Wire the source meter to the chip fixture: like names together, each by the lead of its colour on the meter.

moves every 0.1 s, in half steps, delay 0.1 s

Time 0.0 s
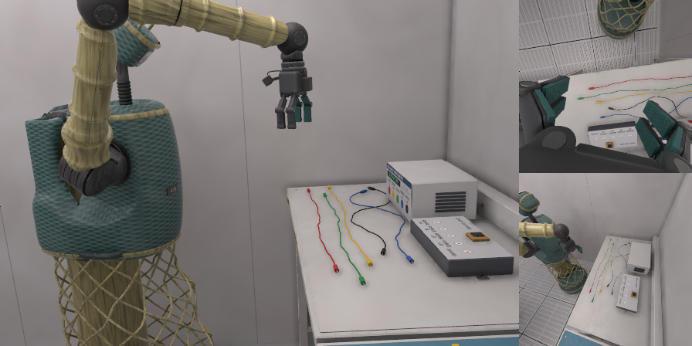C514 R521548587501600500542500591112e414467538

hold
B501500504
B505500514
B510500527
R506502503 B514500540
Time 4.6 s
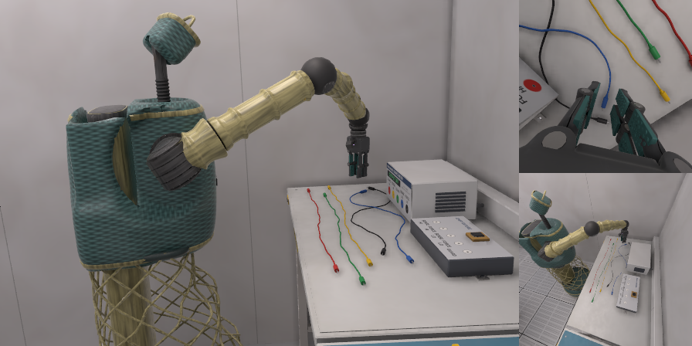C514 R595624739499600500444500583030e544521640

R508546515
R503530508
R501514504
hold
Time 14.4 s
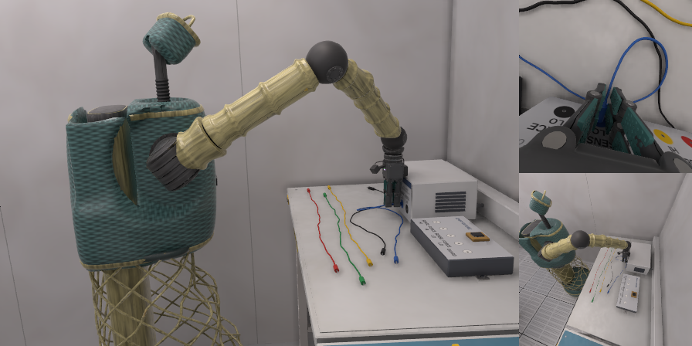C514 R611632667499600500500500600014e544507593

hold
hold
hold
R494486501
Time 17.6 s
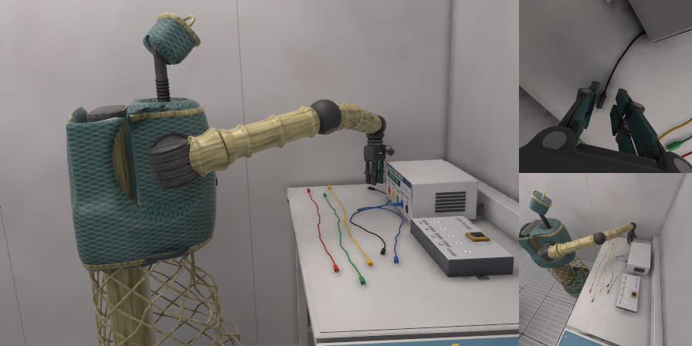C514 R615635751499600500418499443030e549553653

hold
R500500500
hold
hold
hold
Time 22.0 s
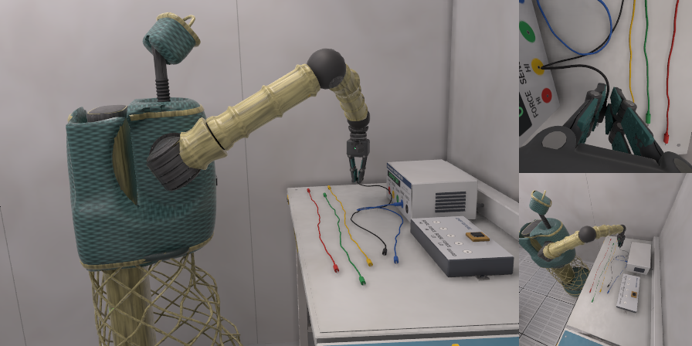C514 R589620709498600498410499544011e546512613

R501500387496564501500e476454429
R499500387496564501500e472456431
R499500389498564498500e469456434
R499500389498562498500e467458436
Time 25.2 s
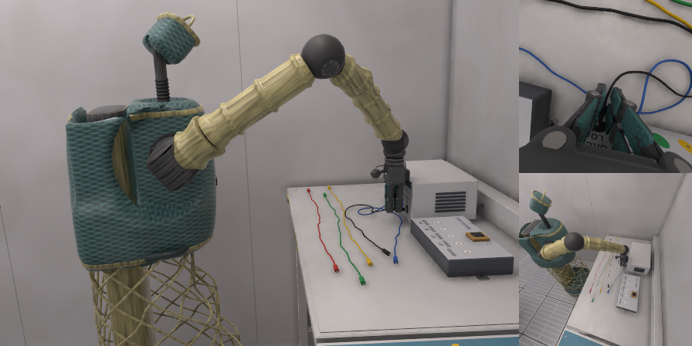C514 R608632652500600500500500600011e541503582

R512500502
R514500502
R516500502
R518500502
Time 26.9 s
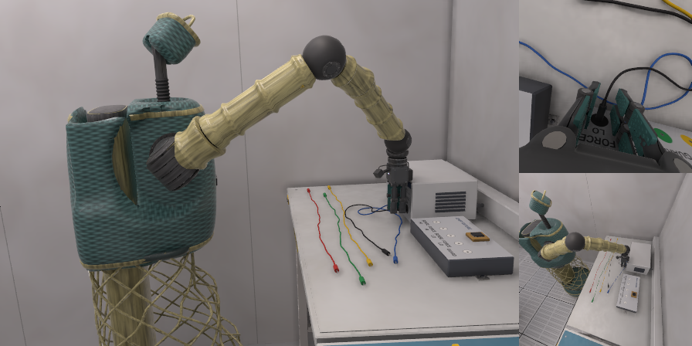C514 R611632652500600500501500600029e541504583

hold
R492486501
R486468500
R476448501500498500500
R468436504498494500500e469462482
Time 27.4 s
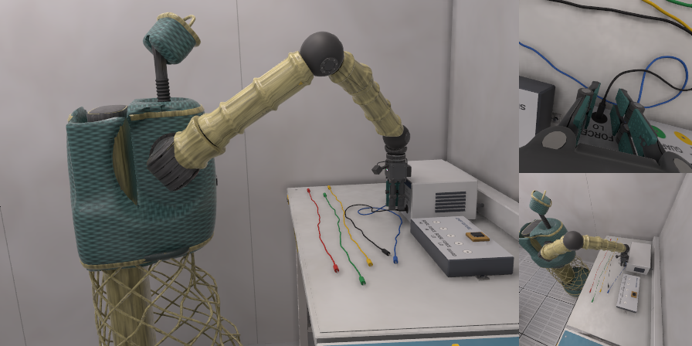C514 R609628652500600501501499600029e539502583

R461430513498482500500
R455434528498470500500
R452452549500464500500
R451472569500460502500e496492519
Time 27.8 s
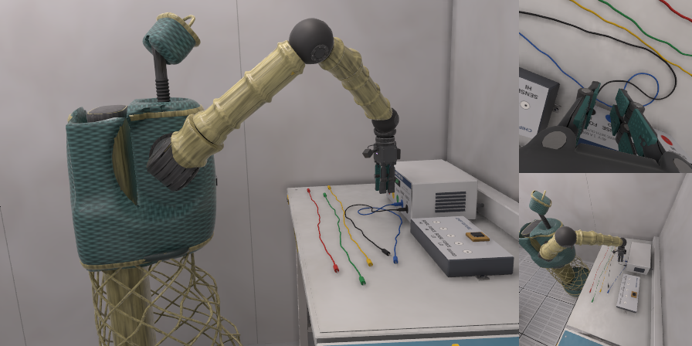C514 R600613656501600500484501599029e533493580

R449490588498452502500e511504535
R448504604498446502500e519512550
R445510612500444502500e520518560
R443510617502442502500e519520564
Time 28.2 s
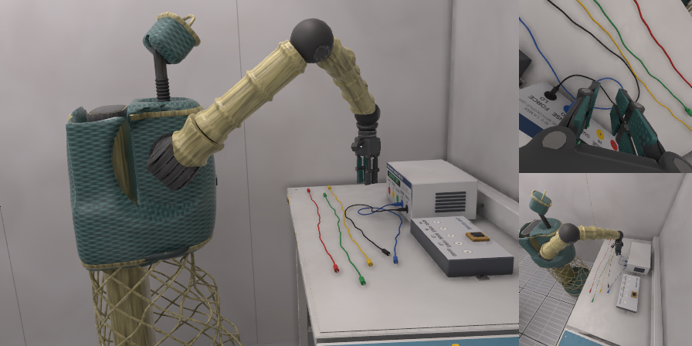C514 R588612677500600499449501586029e534493587

R443508617502440500500e519522566
R443510615502442500500e519524568
R443510615502442500500e518526570
R443512615502442500500e516530573
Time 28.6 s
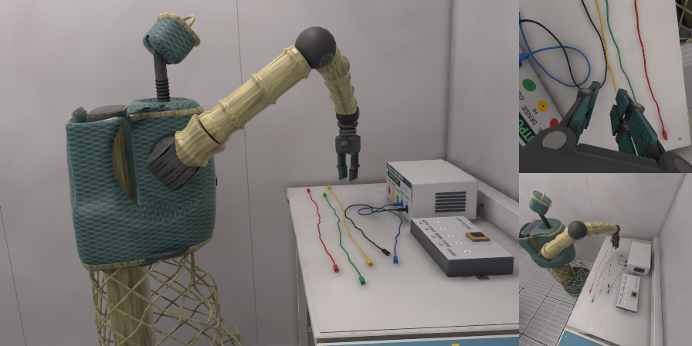C514 R575614706500600499414501550029e539499607

R446520606502446500500e516536573
R452532593502450500500
R462552578502454502500
R468568565502460502500
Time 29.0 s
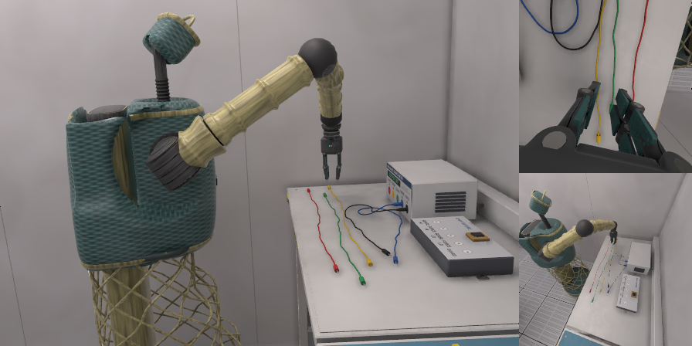C514 R565619725501600500402501518029e541505619

R478572545502476502500e517550548
R484564528500490500500e513542537
R490550515
R495532511
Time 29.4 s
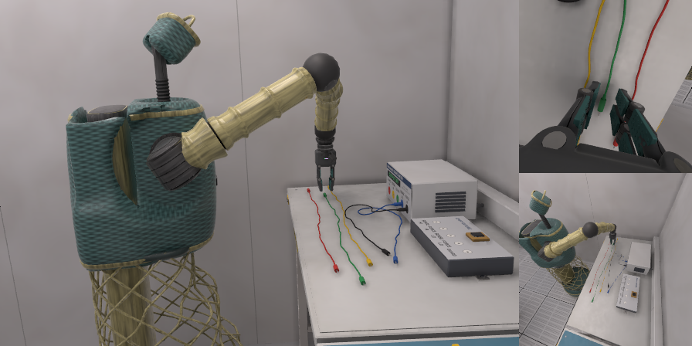C514 R560635734500600499400500502029e545517632

R499514506
hold
hold
R500500498
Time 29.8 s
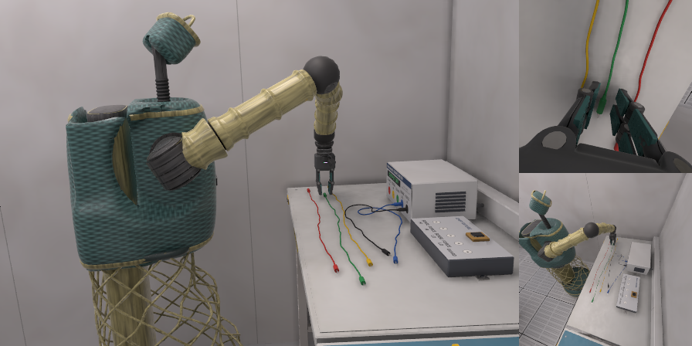C514 R560637735500600500400500502029e545518633

hold
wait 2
R500502500500500500492
R500506500
R500510498500498500500
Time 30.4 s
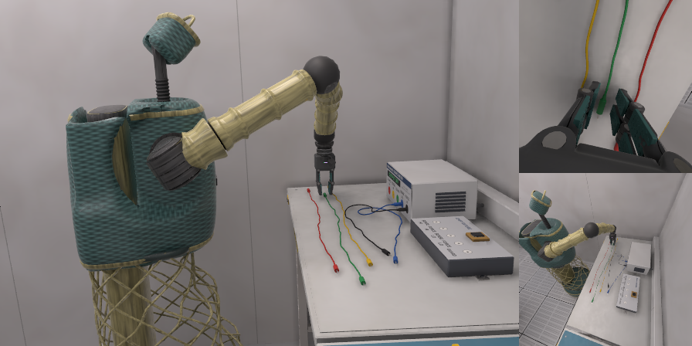C514 R560637735500600500400500502028e545518633

R502510498
R502510498
R500510500
R498510500
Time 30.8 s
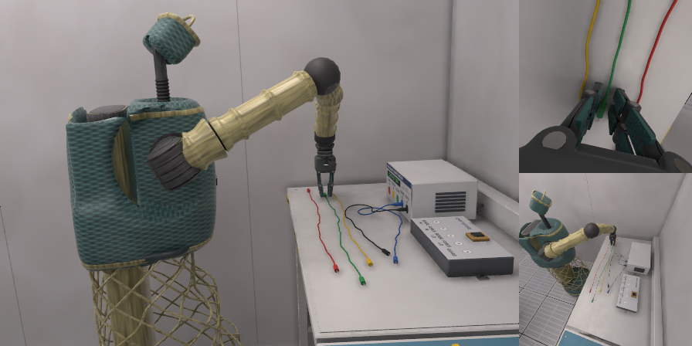C514 R560640734500600500400500501021e545519633

R500508500
R500508500
R500510500
R500510500
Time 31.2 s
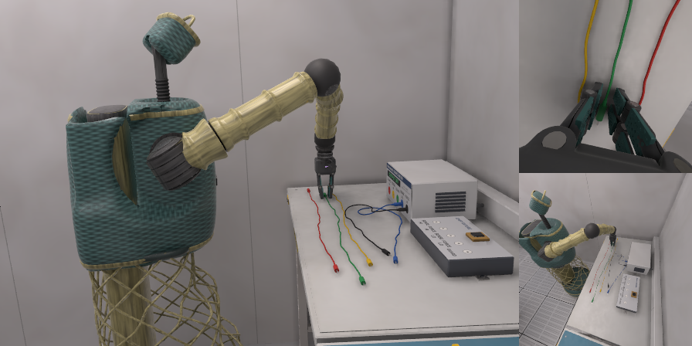C514 R560642735500600500400500501021e546520634

R500500500
hold
hold
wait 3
R500500500500500500478
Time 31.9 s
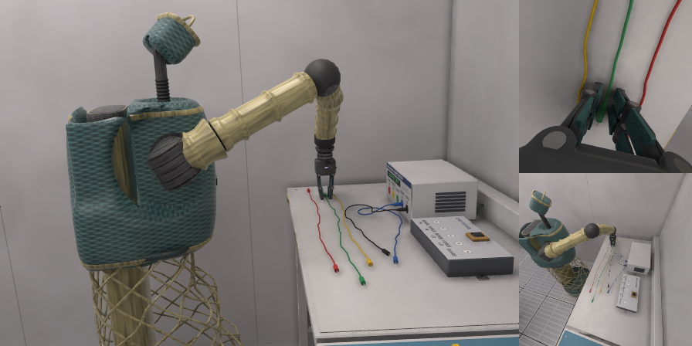C514 R560642735500600500400500501021e546520634

hold
hold
R498500498
hold
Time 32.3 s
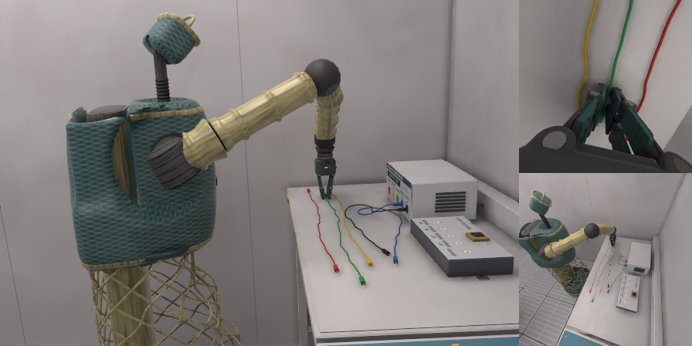C514 R560642735500600500400500501011e546520634

R500500500
hold
hold
R500498498
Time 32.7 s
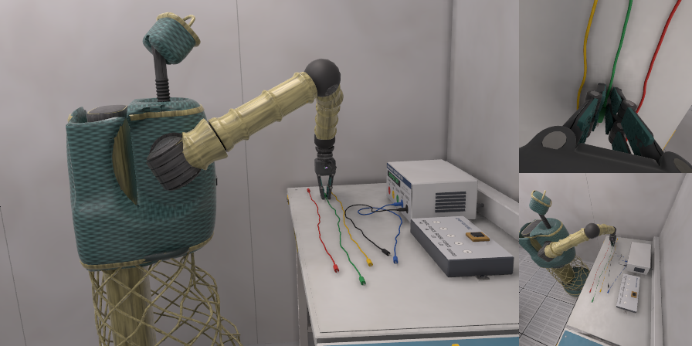C514 R560642734500600500400500501011e546520634

R499486494
R500472488
R500458482500506500500
R501450476500514500500
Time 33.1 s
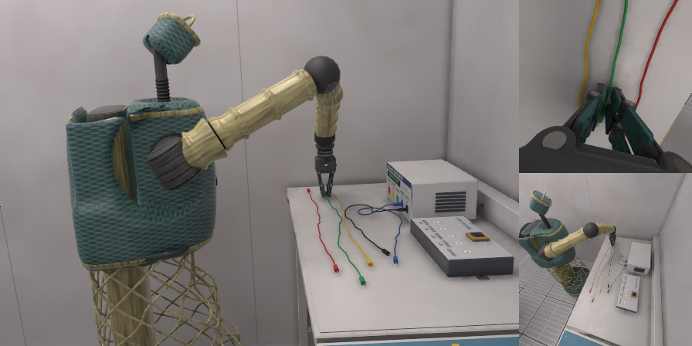C514 R560638733500600500400500502011e545518632

R504450471500524500500e487462467
R508452467500534500500e487462465
R516456455498544502500e485458462
R527458444498552500500e482456458
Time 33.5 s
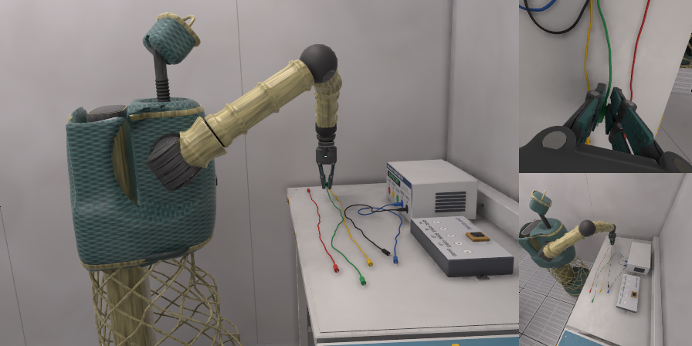C514 R562627726500600500403500523011e542509626

R536470435498558500500
R543482428498560500500
R547492427498560500500
R549496427498560500500e489478463
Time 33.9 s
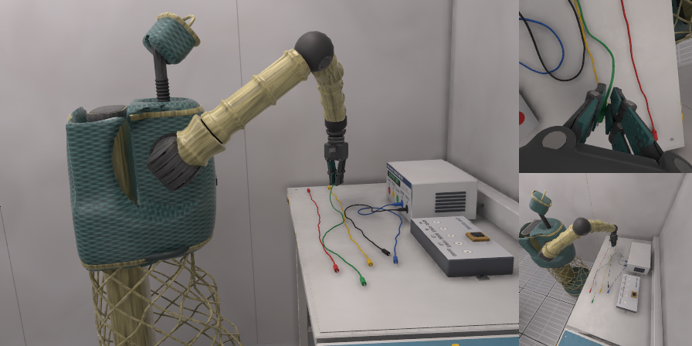C514 R570622711500600500422500562011e538500616

R547498429498558500500e491482463
R549498429498558500500e489482467
R549500431498558498500e490484473
R550504437500556498500
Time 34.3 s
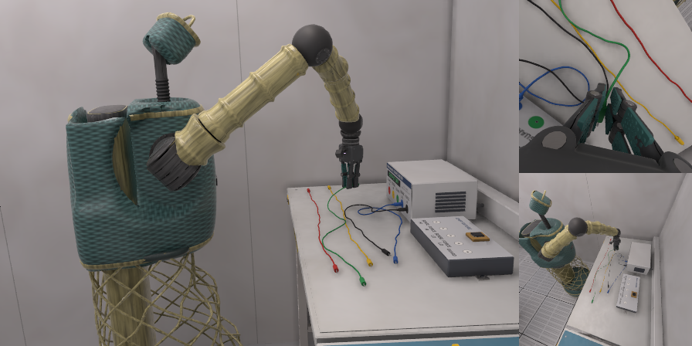C514 R580621695499600499457500590011e536496608

R550510449500550498500
R547516463500542498500
R545520476500534498500
R542522484500524500500
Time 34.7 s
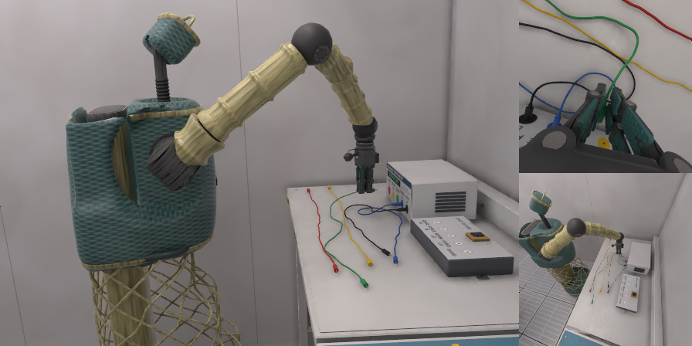C514 R591624685500600500492500600011e536495605

R547528490500512500500
R547534492e527538504
R538528497500502498500e523532503
R526518500
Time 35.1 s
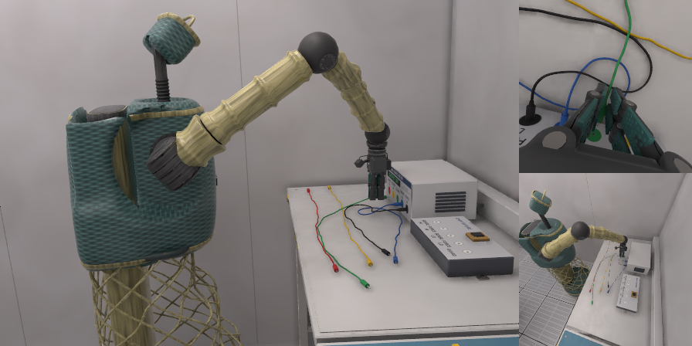C514 R602631682499600500501500600011e541502607

R512506500
R502502500
hold
hold
hold
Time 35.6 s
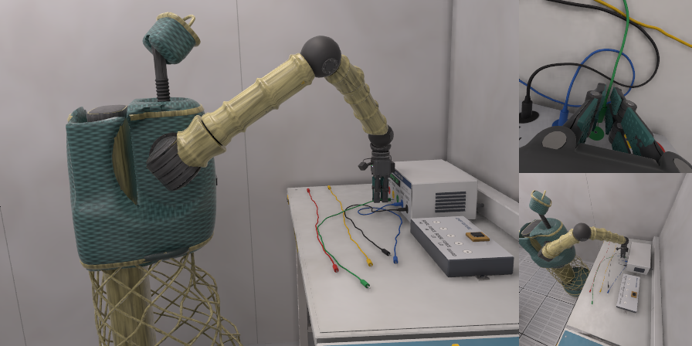C514 R604632682500600500501500600011e542503607

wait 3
R502500502
R506500503
R508500503
R510500501
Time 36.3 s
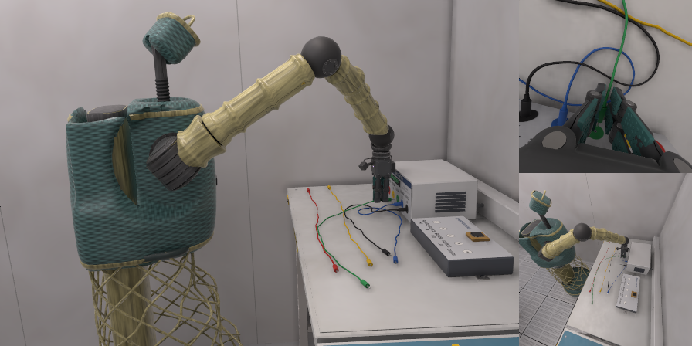C514 R605632682500600500501500600011e542504607

R510498501
R510498501
R510500501
R510500501
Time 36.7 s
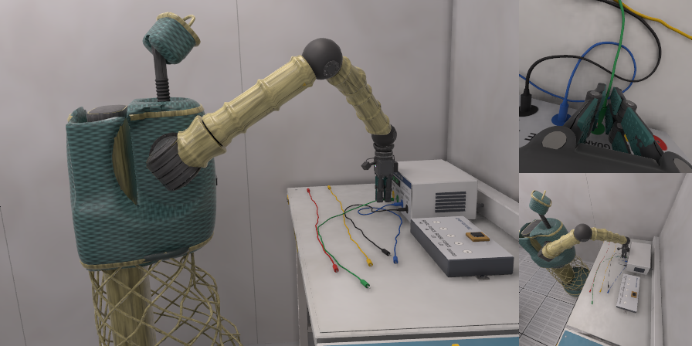C514 R607632682500600500501500600011e543505608

R510498501
R514500500
R512500500
R512500502
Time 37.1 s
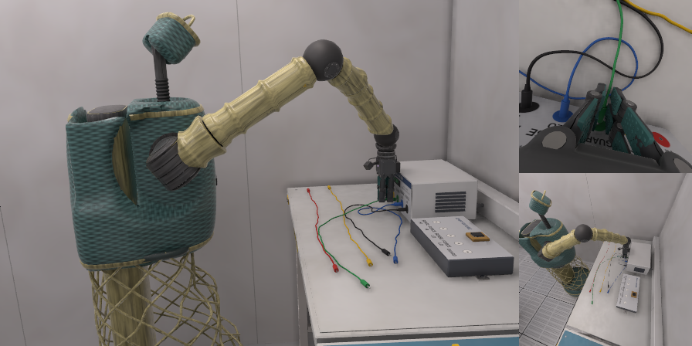C514 R609632682500600500501500600011e543506608

R514500502
R518500502
R520500501
R522500501
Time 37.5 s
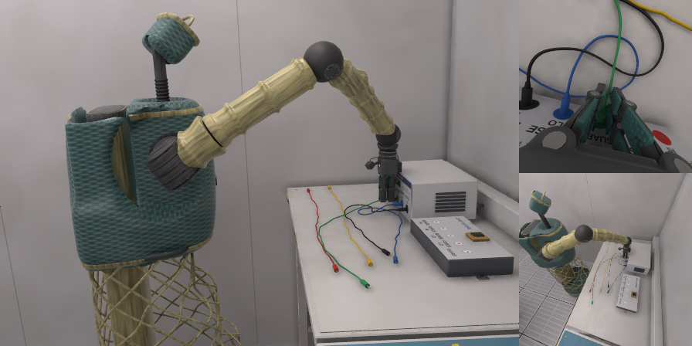C514 R610632682499600500501500600011e544507608

R518500502
R502502502
hold
hold
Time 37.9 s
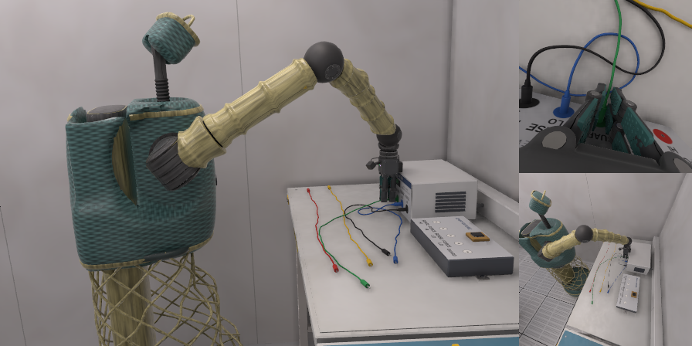C514 R610632682499600500501500600011e544508608

R502500502500500500500
hold
hold
R500500500
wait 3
R500500500500500500518
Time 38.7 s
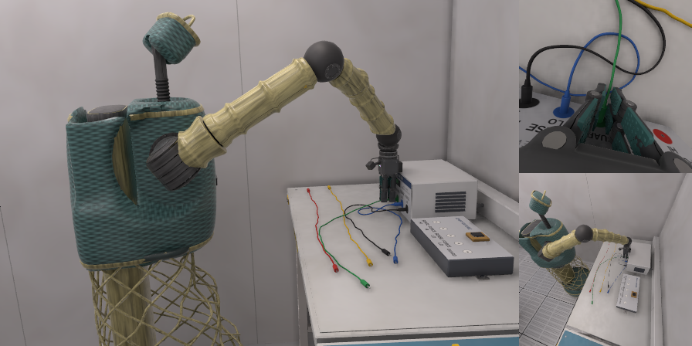C514 R610632682500600500501500600011e544507608

hold
hold
hold
hold
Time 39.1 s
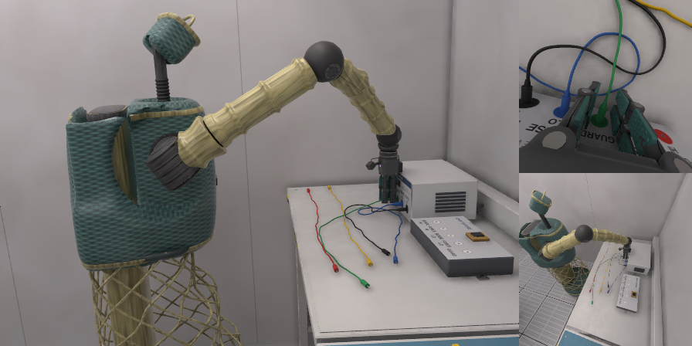C514 R610632682499600500501500600029e544507608

hold
R494486503
R488470502500498498500
R478450501
R470436504500494500500
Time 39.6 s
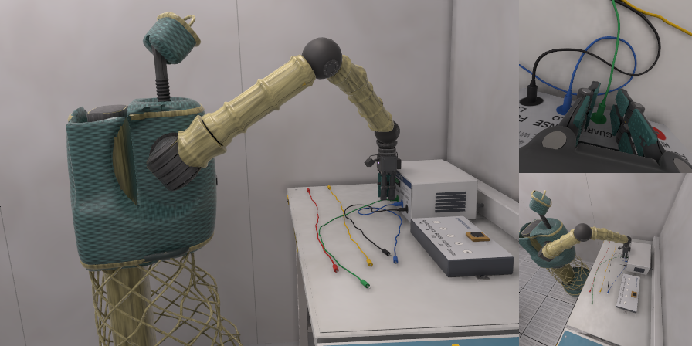C514 R609628682500600500500500600029e542505608

R463430513500482502500e475462481
R459436524498470502500e480472485
R460450544498464500500e486482504
R458470564498460502500e495496521
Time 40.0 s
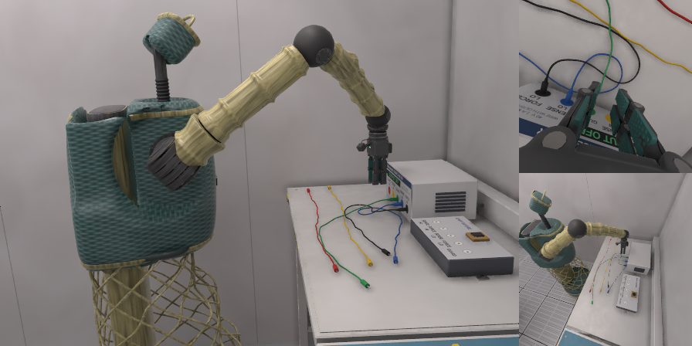C514 R601614686500600500484500599029e537496605

R457490585498454502500e505510540
R457504601500448502500e511522553
R457508611500444502500e513530563
R453510615502442500500e511534567
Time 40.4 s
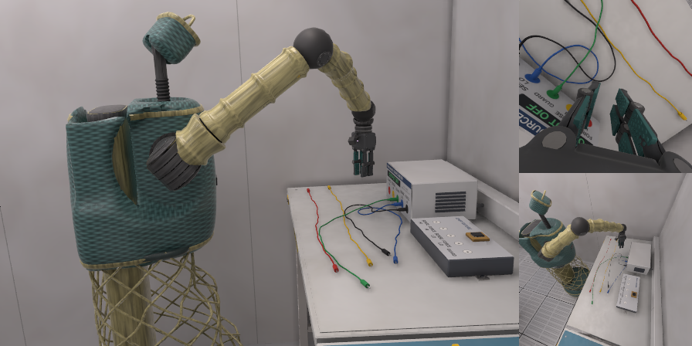C514 R591612706499600499449501586029e537497613

R451510618502440500500e511536569
R453510617502440500500e508538572
R455510615502442500500e506542574
R453514613502442500500e504546574
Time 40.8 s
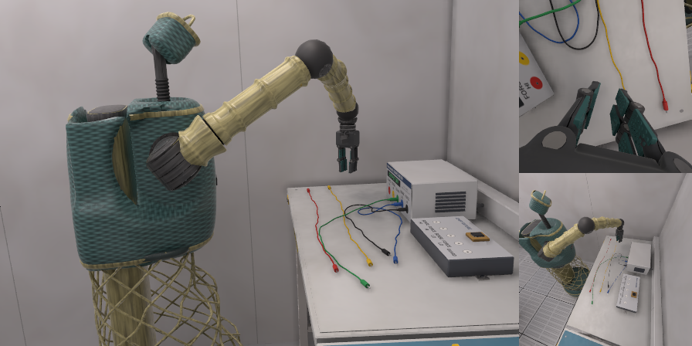C514 R580614735500600499414500550029e540508633

R457522603504446499500e502546570
R462536592504450499500e503552566
R472552574502456500500e506558560
R476568560500460500500e507562554
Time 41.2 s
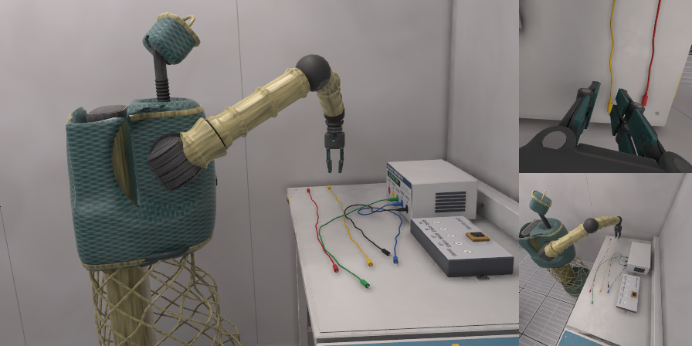C514 R572620753500600500402500518029e540516645

R482572543500474500500
R488564528502490500500
R492546517
R495530511
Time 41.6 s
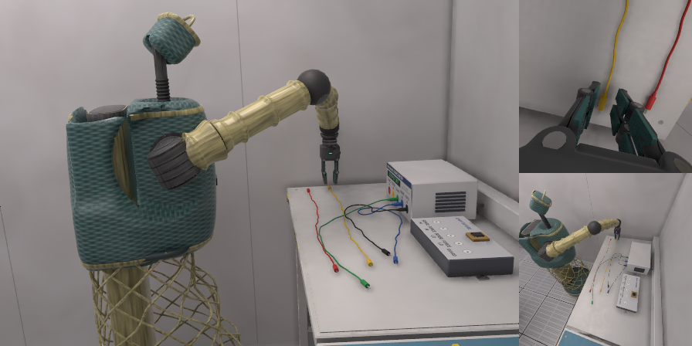C514 R569635762500600500400500501029e541528655

R499514504
hold
hold
hold
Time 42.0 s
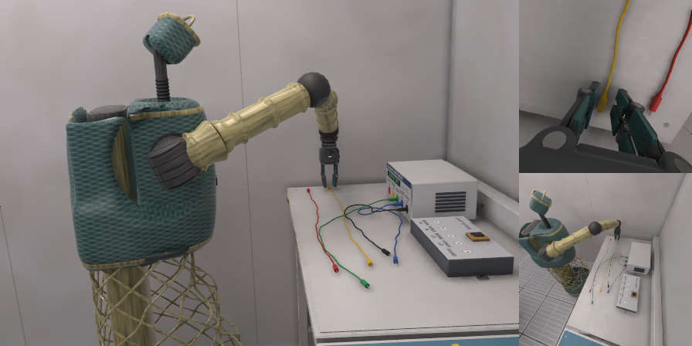C514 R568637763500600500400500502029e541530657

hold
R500500500500500500491
R500504498
R499508496
R501510494
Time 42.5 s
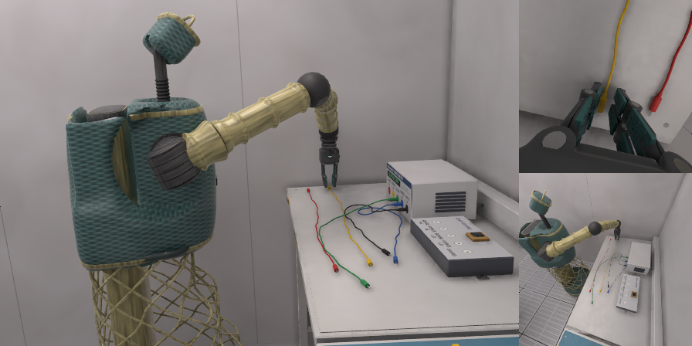C514 R568638763500600500400500502021e541530657

R501508494500498500500
R499508496
R500508498
R500510500
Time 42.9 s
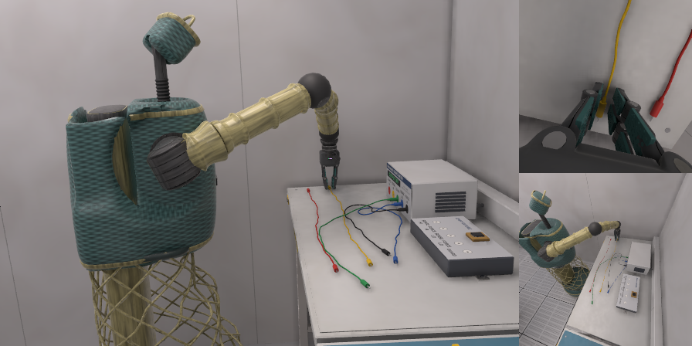C514 R569640762500600500400500501020e541531656

R500510500
R500508500
R500508500
R500508500
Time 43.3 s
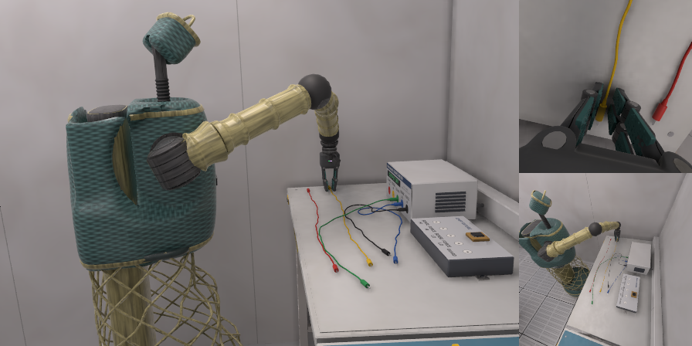C514 R569642762500600500400500501020e542532657

R500500500
hold
hold
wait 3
R500500500500500500479
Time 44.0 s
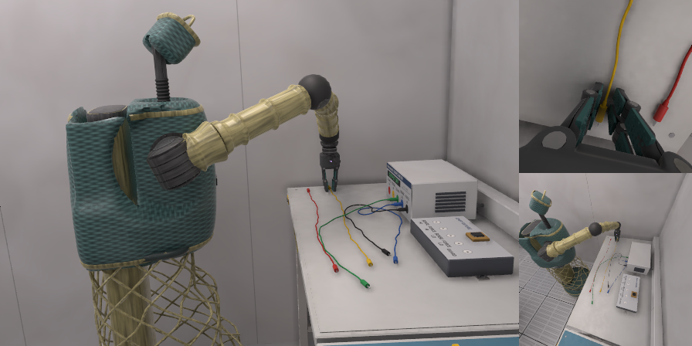C514 R569642762500600500400500501020e542532657

hold
hold
hold
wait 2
R499486496
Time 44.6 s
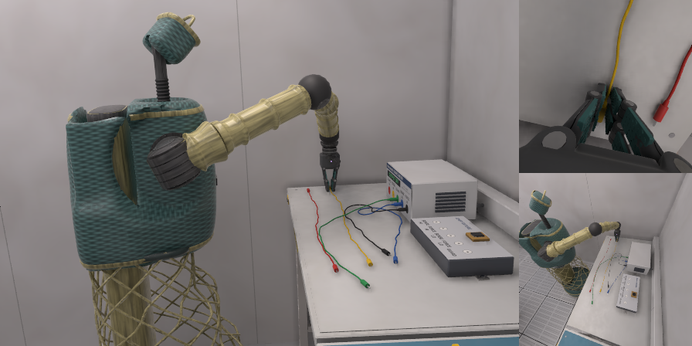C514 R569642762500600500400500501011e542532657

R498470488
R499456480500506500500
R500448474500514500500
R504448469500524500500
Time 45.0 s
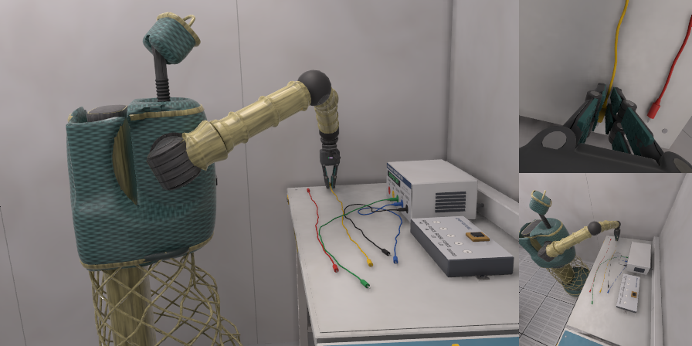C514 R569637759500600500400500503011e541527654

R505452463498534500500e493456467
R511454448498544500500
R519460431498550502500
R525470420498556502500
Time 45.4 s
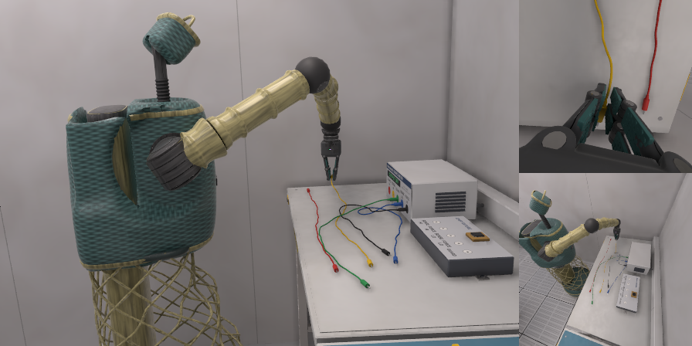C514 R570626751501600500404501527011e539516647

R529484413498558500500e495456446
R532494411498560500500e497462446
R532498411498560500500e495464450
R532498411498558500500
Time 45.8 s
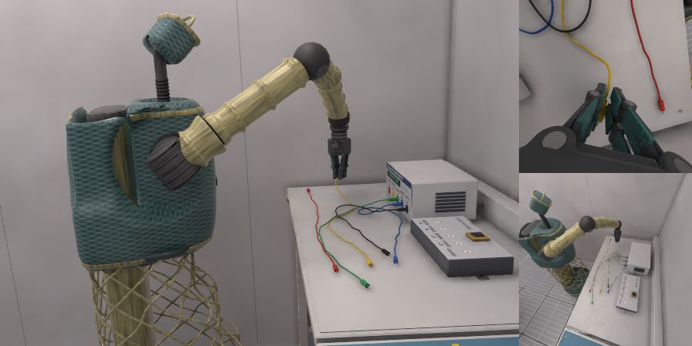C514 R577622730500600500429500570011e538504631

R532498411498558500500
R535498413498560500500
R535500417498558500500e491478461
R537508430498550500500
